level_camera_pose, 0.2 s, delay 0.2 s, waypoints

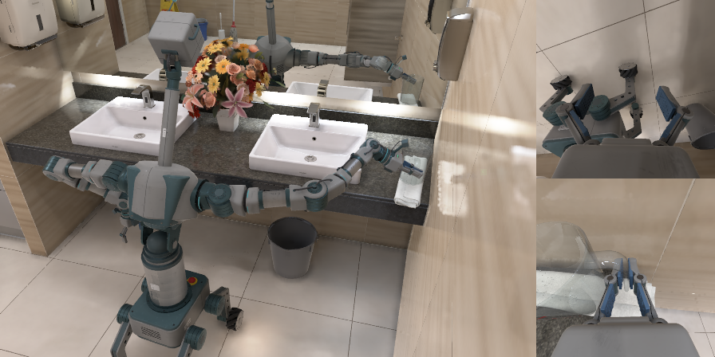R 595 923 1415, 90 40 -19, -23 5 -97, 8. L -663 1400 1581, 0 100 0, 55 0 84, 96. Base. Camera 1842, 0 56 83, 100 0 0
R649731604590540481477505403008 L334850645500600500555500584096 B500500500

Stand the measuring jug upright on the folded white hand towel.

R649733604590540481477505403000 L334850645500600499555500584096 B501500500
